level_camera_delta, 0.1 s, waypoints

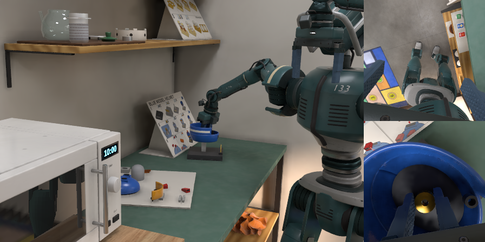R 119 510 2063, -20 96 19, 71 1 71, 27. L 342 111 1099, 0 100 0, -60 0 80, 110. Base. Camera 619, 0 21 98, 100 -2 0

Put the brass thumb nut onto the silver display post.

R500506500501500499473 L500501500 B500500500
